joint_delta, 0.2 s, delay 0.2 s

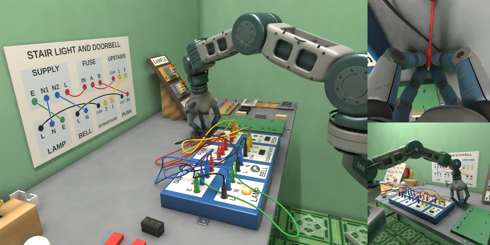R joints -4 65 63 54 24 57 7, 406 -498 24, -16 -17 -97, 2 -99 17, 18, tips 0 -18 158, 19 0 158, 0 19 157, -19 0 157. Torso joints 573. Base. Camera 651 449 396, -16 -93 -33, -98 18 -5

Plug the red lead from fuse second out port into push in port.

R500499500500500500500482t500511500i491500500m500491500r509500500 B500500500
